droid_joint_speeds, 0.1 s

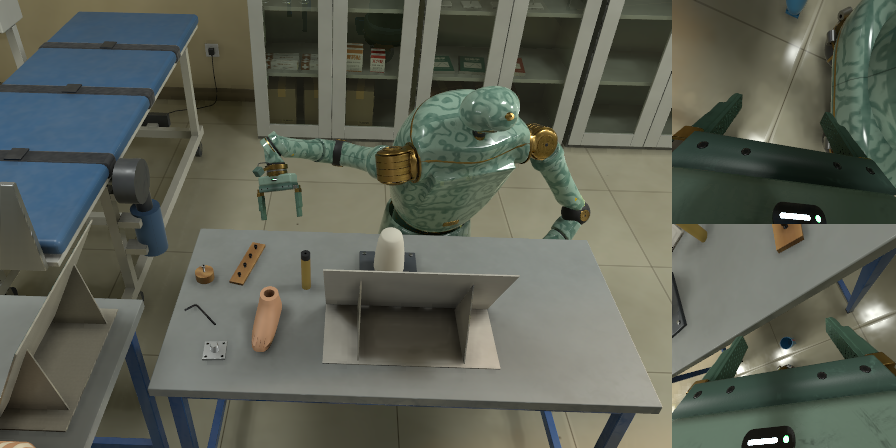R joints -38 9 106 116 143 -113 -159, 134 -575 744, 61 -8 -79, -50 -81 -31, 110. L joints 48 37 -86 96 55 -42 -28, 338 69 305, -8 -50 -87, -98 17 -1, 110. Torso joints 24. Base. Camera 1560 -873 1868, -74 25 -62, 31 95 1

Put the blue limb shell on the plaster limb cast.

[-0.01, -0.22, -0.52, -0.08, -0.14, -0.14, 0.34, 0.00, 0.00, 0.01, 0.01, 0.04, -0.02, -0.02, 0.03, 0.00, -0.006, 0.000, 0.000, 0.00]
